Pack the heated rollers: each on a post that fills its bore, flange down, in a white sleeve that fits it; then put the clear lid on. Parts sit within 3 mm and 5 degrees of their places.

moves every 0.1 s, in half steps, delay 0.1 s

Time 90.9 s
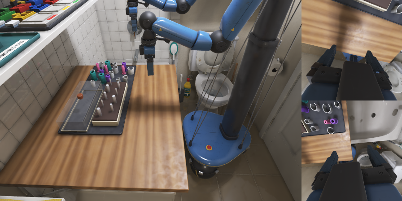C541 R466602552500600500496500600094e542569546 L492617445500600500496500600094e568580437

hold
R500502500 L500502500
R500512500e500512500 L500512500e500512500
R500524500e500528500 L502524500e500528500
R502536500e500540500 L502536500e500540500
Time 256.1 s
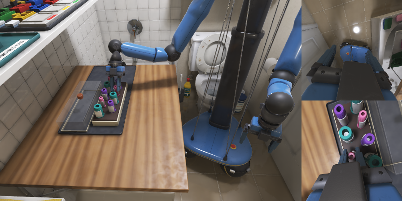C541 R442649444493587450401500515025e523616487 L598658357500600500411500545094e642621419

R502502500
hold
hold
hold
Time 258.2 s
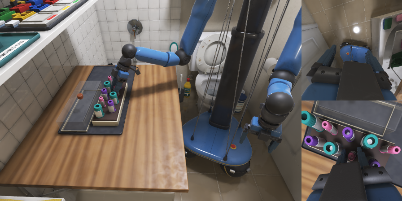C541 R440649445455587478457500590035e538622484 L598658357500600500411500545094e642621419

R500500502500538500500
R499498504502538500500
R499498504502536500500
R501498504500536500500
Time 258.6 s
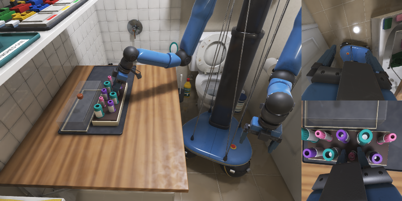C541 R440649446451587493485500599035e538622482 L598658357500600500411500545094e642621419

R502498502500538500500
R501498504500538500500
R501500504500536500500
R502500502500536500500
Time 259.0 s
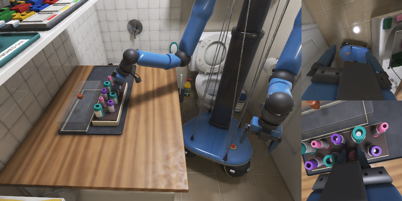C541 R440648446451587507514500599035e537621479 L598658357500600500411500545094e642621419

R502502502500530500500
R502504502500522500500
R502506502500512500500
R500504500
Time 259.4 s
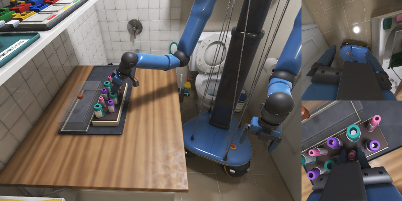C541 R440649447453587517534500594035e534620476 L598658357500600500411500545094e642621419

R500504500500502500500
hold
hold
R500498500500498500487
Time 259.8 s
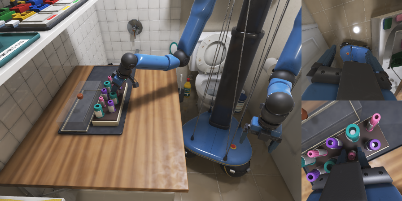C541 R440650447453587518535500594035e534619476 L598658357500600500411500545094e642621419

hold
hold
hold
hold
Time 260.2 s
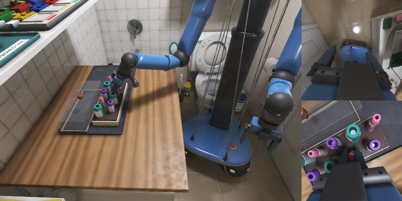C541 R440650447453587517535500594025e534619476 L598658357500600500411500545094e642621419

hold
R500500500500484500500
R500500498500468500500
R500500498500464500500
R500500498500464500500
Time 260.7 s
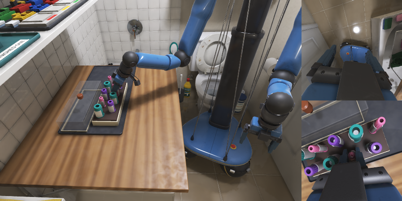C541 R440650446451587510520500598025e536620478 L598658357500600500411500545094e642621419

R500500498500464500500
R500500498500462500500
R500500498500462500500
R500500498500464500500
